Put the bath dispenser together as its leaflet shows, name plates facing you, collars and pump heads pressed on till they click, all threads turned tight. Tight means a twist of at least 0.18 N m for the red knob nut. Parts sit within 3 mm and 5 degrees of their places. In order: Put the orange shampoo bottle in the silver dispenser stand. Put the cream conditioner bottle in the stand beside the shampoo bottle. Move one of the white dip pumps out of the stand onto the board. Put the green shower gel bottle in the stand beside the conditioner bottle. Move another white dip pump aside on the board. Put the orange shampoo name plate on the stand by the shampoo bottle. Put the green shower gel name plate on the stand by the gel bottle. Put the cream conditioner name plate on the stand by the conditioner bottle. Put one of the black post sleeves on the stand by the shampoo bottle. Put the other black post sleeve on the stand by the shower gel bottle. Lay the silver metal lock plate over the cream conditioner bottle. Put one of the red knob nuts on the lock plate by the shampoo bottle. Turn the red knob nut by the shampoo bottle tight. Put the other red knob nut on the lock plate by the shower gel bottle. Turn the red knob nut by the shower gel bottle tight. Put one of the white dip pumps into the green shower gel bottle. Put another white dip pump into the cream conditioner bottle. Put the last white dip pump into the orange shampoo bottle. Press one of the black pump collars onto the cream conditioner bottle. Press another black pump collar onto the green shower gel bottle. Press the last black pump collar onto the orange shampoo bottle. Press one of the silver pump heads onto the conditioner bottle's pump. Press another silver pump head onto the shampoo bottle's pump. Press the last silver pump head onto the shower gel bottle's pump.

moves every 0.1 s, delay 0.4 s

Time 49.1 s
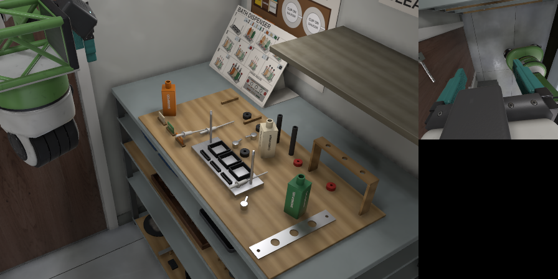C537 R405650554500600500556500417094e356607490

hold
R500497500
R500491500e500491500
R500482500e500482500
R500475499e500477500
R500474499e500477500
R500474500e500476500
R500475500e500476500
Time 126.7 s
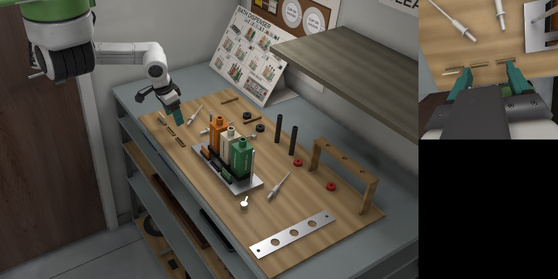C537 R471714561523597513552500414068e377645546

R490511514
R496508506
hold
hold
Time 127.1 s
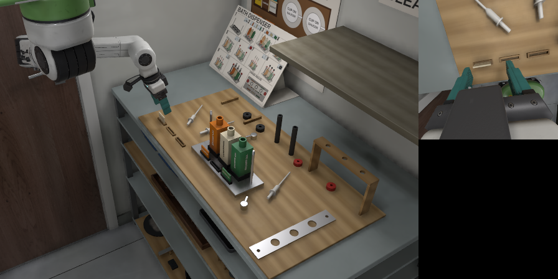C537 R459715578523597513551499414068e370642543

hold
hold
R500507500
R500514500
R500520500
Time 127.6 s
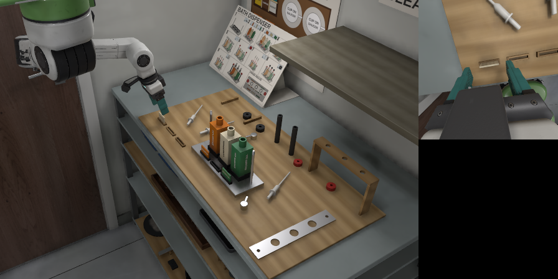C537 R457717580523597513551500414068e369642543

R500521500
R500518500
R500513500
R500507499
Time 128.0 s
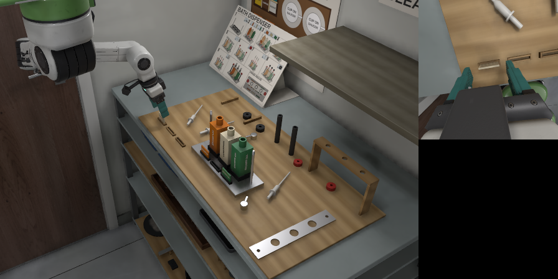C537 R457721580523597513551500414068e370644542

hold
hold
R500499501500500500467
hold
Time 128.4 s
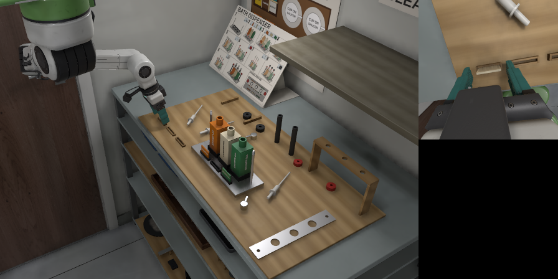C537 R458728580523597513551500414068e371648541

hold
hold
hold
hold
hold
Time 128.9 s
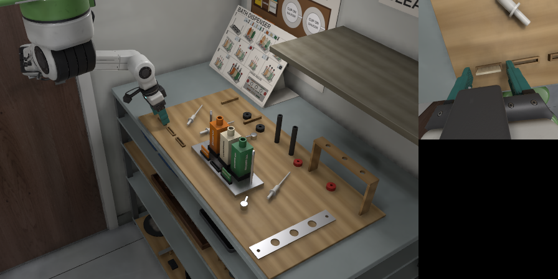C537 R458728580523597513551500414068e372648541

hold
hold
hold
R500493499
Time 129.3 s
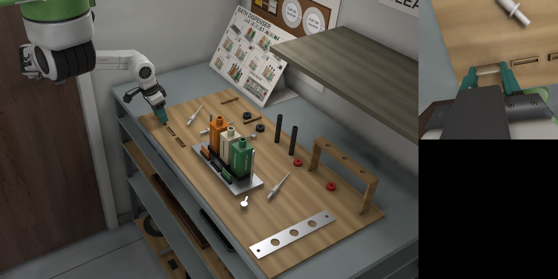C537 R458728580523597513551500414045e372648541

R500485499
R501475498
R504469494e496483506
R513469483e500484508
R522474470e507491509
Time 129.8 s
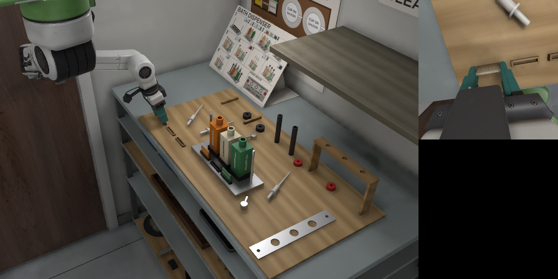C537 R458728580523597513551500414045e371648541

R528484461e513499509
R530492459
R531497458500500500500
R531499457
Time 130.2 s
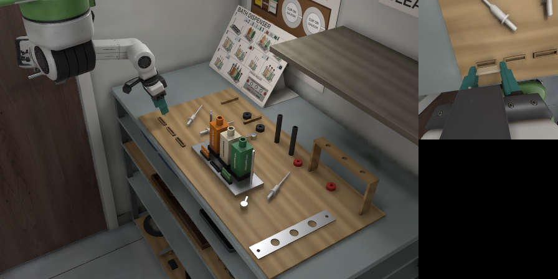C537 R460716577523597513551500414045e370642543

R531500457
R531500457e534513509
R531499457e537513509
R531499457e540515507
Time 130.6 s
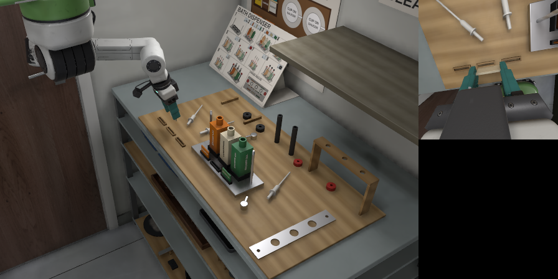C537 R472711560523597513551500414045e377643547

R531499457e542517504
R531500457e545516501
R531501457
R530503459
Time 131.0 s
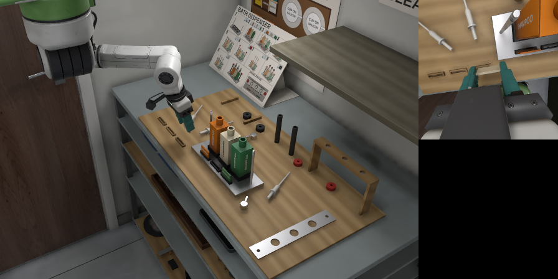C537 R485711542522597513551500414045e391649551

R526508464500501499500
R521514471
R513516482
R506516491
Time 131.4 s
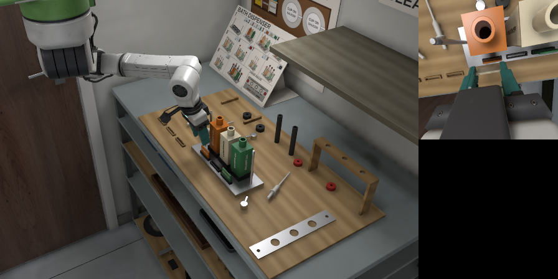C537 R498711524522597513551500414045e410656551

R501510497
hold
hold
hold
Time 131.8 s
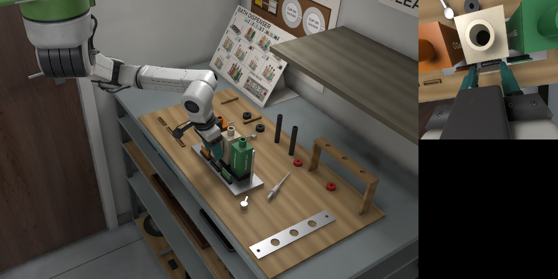C537 R507717512523597513550500414045e422663547

R500505500504500494500e493501500
R499509500507500489500
R498508499505500491500
R499504499502500496500
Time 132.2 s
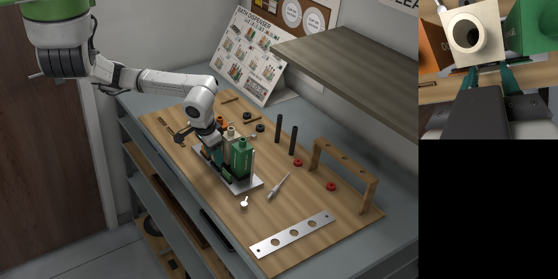C537 R507719511523596513550499414045e422664546

R499502499
R499501499499500501500
R500502501496500507500
R502503501494500512500
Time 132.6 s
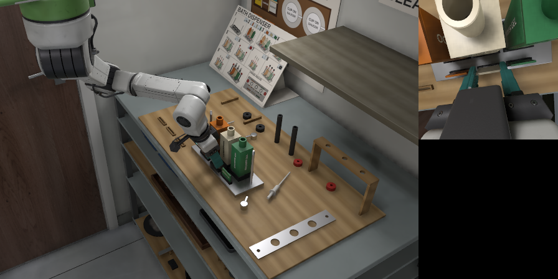C537 R507722511533592519550500414045e418665546

R501504500495500509500
R500505500
hold
hold
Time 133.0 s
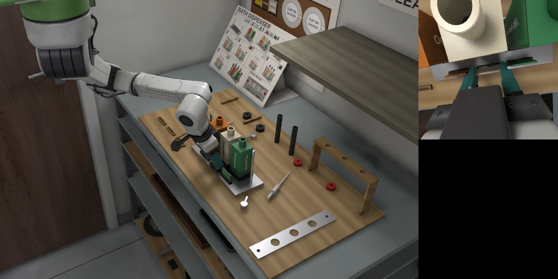C537 R507723511528595516550500414045e419665545

R500500500
hold
hold
R500500500500500500511
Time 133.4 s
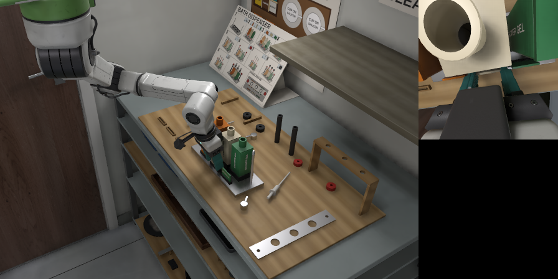C537 R507725511523597513550500414045e422666545

hold
hold
hold
hold
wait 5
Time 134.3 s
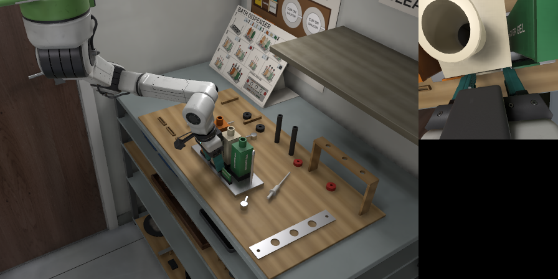C537 R507725511523597513550500414056e422666545

R500496500
R500491500
R500487500
R500483500500500500484
R500474500
R501465499501501499500e507487509
R502455500502503497500e507481512
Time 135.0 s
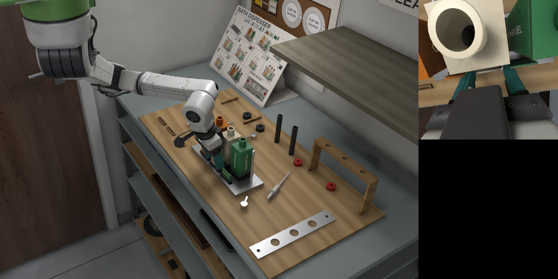C537 R507723511523597513550500414056e422665546

R504449503502504496500e508478514
R511450510502505496500e510476514
R521456517502505496500e513476513
R531469526502505496500
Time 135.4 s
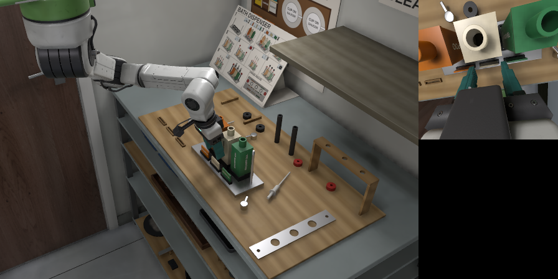C537 R507710511524596514549500413044e424662548

R537482532502505495500
R541492536502505495500
R542497537502505495500e512490503
R543500537503505495500e513491502
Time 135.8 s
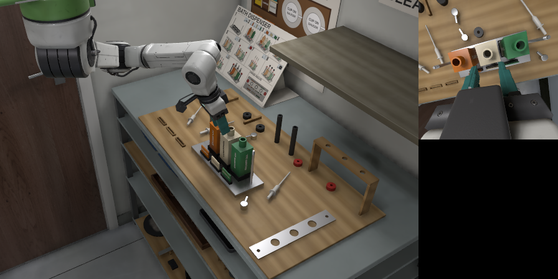C537 R514691516531594514543500410040e428652554

R543503536503505494500e514494500
R543510533502505494500
R541518530502505495500
R535524523502504495500
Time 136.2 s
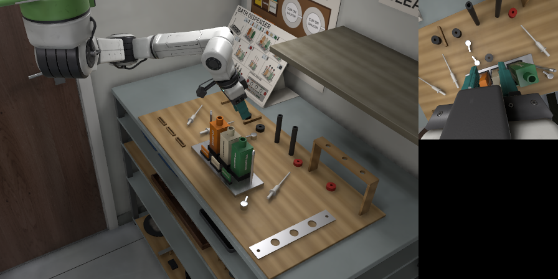C537 R531688531538592514536500407040e433647556

R528528516501503496500
R520525509501502497500
R513520505
R506511502
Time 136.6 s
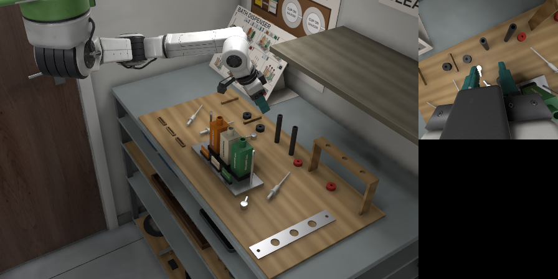C537 R548692544545588514530500404040e441646555

R502504500
hold
hold
hold
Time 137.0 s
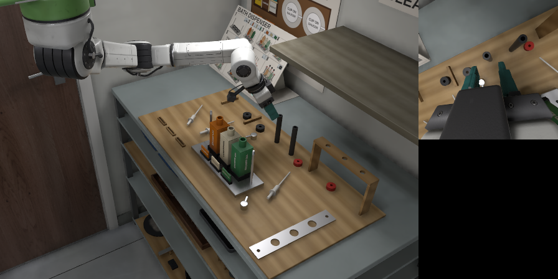C537 R556702548548587514527500404040e445650551

R503506501
R507512503e507501497
R509517503e509502496
R510518503
R509517502
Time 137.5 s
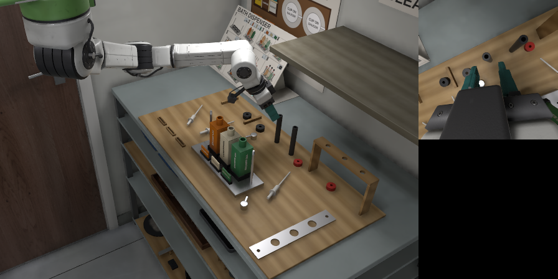C537 R556702548548586514527500404040e446651551

R506512502
R503506501
hold
hold
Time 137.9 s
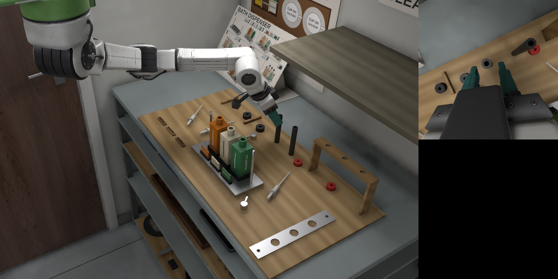C537 R560710549548587514527500404040e449652549

R500499500500500500469
hold
hold
hold
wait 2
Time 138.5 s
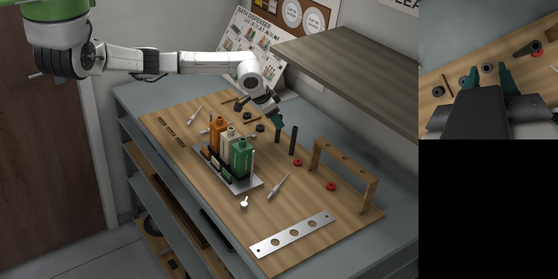C537 R562712550548587514527500404040e451653547

hold
hold
hold
hold
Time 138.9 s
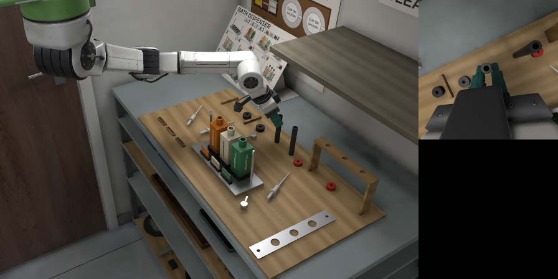C537 R562712550548587514527500404017e451653547

R500495500
R500489500
R500483500
R498480500
R489476499500499500500
R477472497500498500500e480491512
R464470496500496500500e469492514
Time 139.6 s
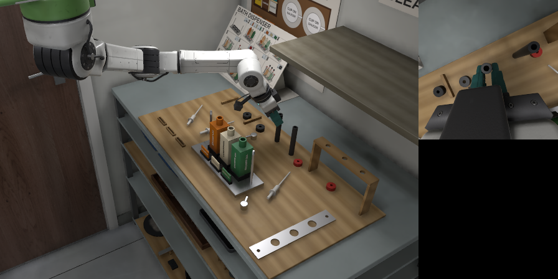C537 R562710550548587514527500404016e451652548

R455470495500494500500e463493514
R451471495499493500500e460494512
R451471495499493501500
R451471495500493501500
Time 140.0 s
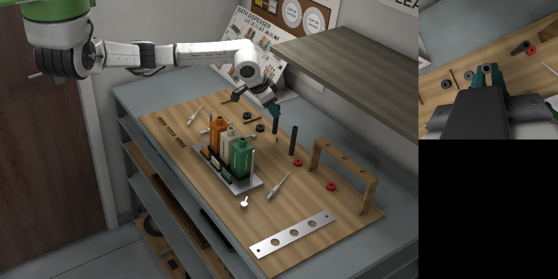C537 R557700549548586515529500404016e447649551

R450472494500493501500
R450472494500493500500e462492504
R451472495500493500500e463488504
R454475495500494501500
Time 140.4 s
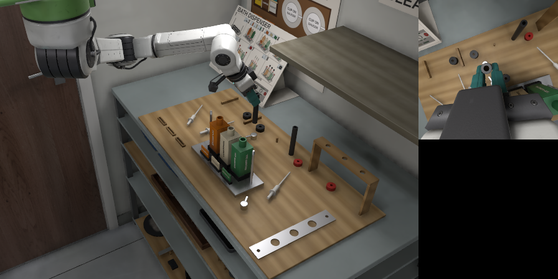C537 R538688547547586519538500407016e430647556

R459480495499495501500
R469491496
R479500498500498500500
R490503499
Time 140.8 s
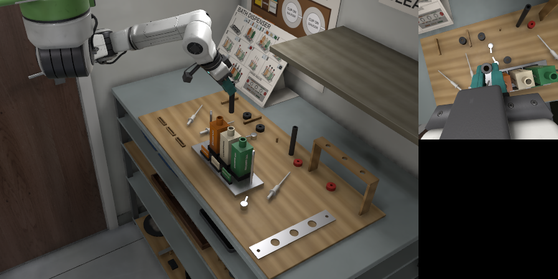C537 R517676545545586524547500412016e414643558

R497501499
hold
hold
hold
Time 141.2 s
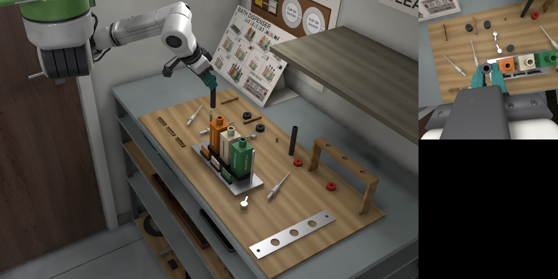C537 R503671544543586526551500414016e403643557

R499503502498500499500
R498507503496500498500
R497508503496500498500
R499506501
R499507500
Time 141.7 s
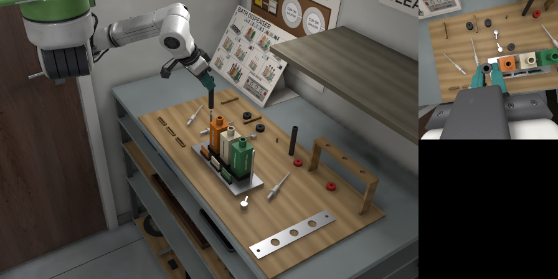C537 R503672543543586526551500414016e403643557

R500508500
R499507501
R499506501
R499506500
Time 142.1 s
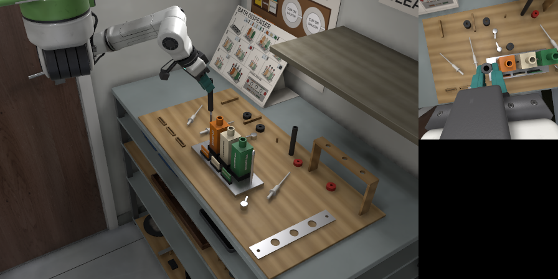C537 R502675545545586522551495414016e399646555

R500506499501500501500
R500504499
hold
hold
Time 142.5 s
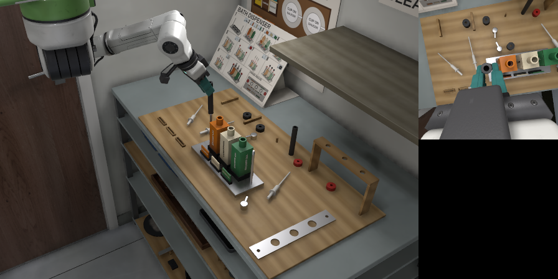C537 R502678545546586522551495414016e398648553

R500507498502500502500
R501516497504500503500
R501525498e502507497
R500531499e496511493
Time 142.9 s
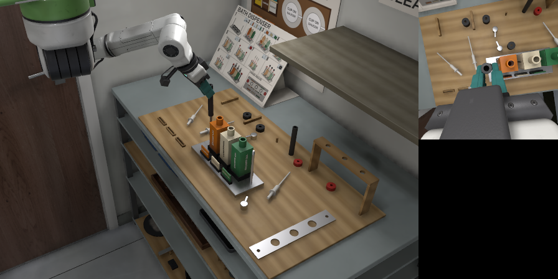C537 R502680544545586522551496414016e398649553

R500537499e493515489
R500539499e494517488
R500535500
R499529500
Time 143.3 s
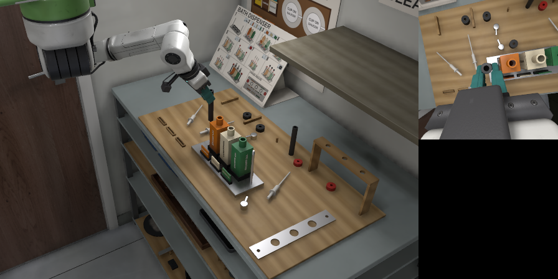C537 R502686544543587526551500414016e399651552

R499522500
R500515499
R500508499
R499502500
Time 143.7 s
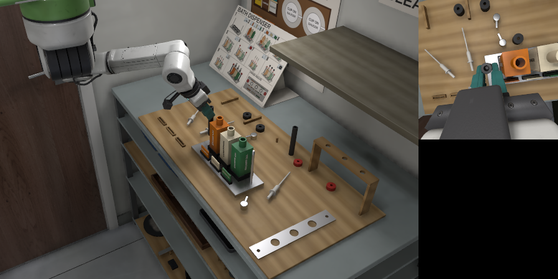C537 R503701544543587526551500414016e397658548

hold
hold
R500499500500500500510
R500499500500500500508
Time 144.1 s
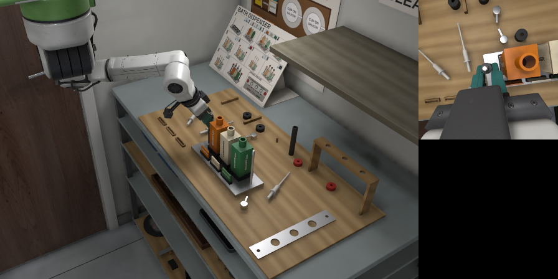C537 R503708544543587526551500414016e396661545

hold
hold
hold
hold
hold
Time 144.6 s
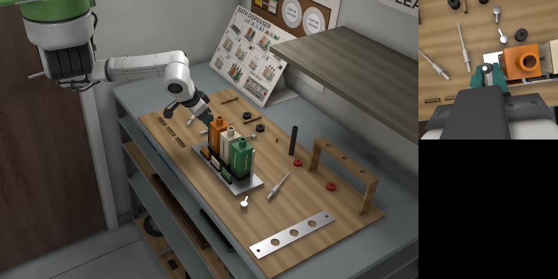C537 R502708544543587525551500414024e396661545

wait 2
R500493499
R500485499
R500476500
R501470500500501500516
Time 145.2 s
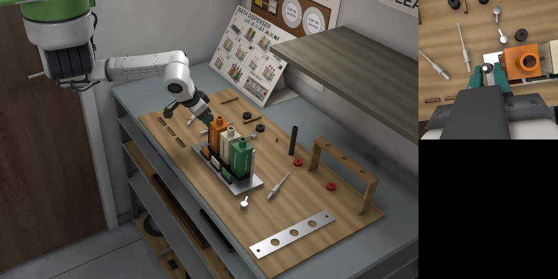C537 R502708544543587525551500414024e396661545

R507462499501506499500e507481514
R516459499502511497500e511476517
R534470499502518495500
R550488498502524494500
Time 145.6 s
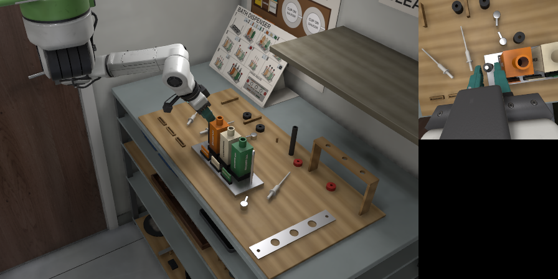C537 R502701544543587525551500414024e396659547

R557503498502527494500
R558510497501527493500
R557514497500527493500
R557516496500527493500
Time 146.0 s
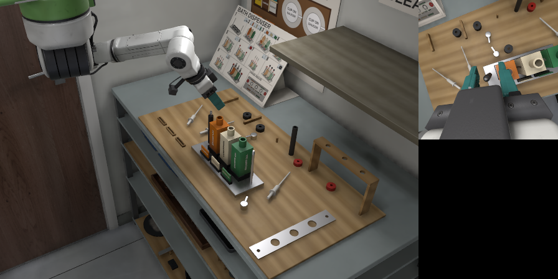C537 R513687543551584518533500406040e401651553

R556516496499527492500
R554517495498527493500
R548519494498524493500
R541521491498520494500
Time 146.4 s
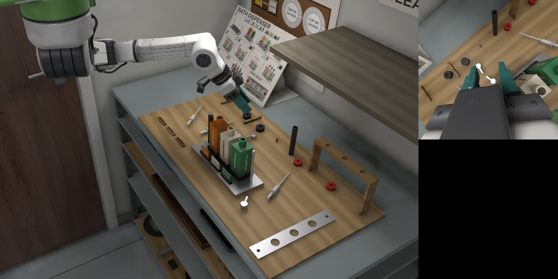C537 R537691542561579496494500400040e417650555

R529519491499512496500
R518516493500506498500
R508510496
hold
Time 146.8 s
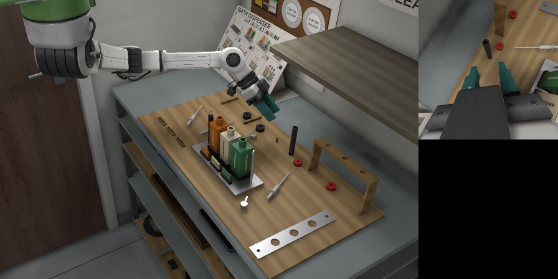C537 R558698539563572471459499409040e437654551

hold
hold
R505505497
R510510495
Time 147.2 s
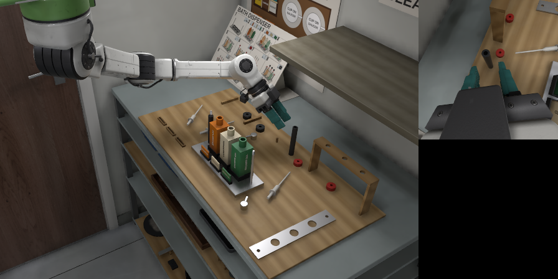C537 R565704537562571465451500413040e447658546

R513514493e515501493
R513515493e515501493
R512513493
R509510494
R504505497
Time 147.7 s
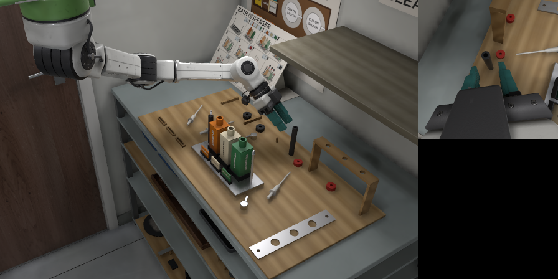C537 R567706536562571465451500413040e450658545

hold
hold
R500500500500500500468
hold
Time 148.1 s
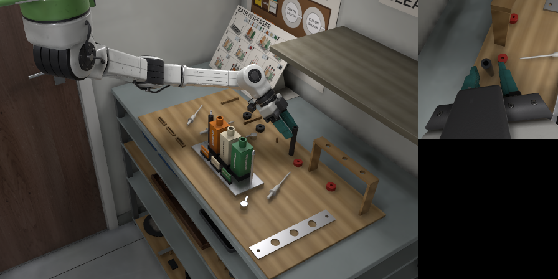C537 R572711533562571465451500413040e455659542

hold
R500499500
hold
hold
hold
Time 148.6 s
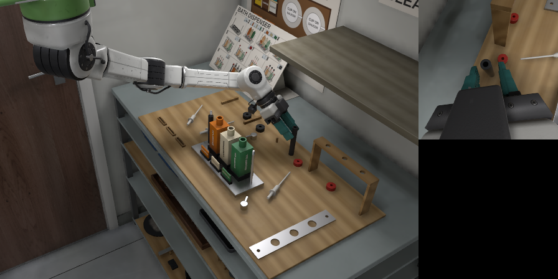C537 R572712533562571465451500413035e455659541

hold
hold
hold
R500495500
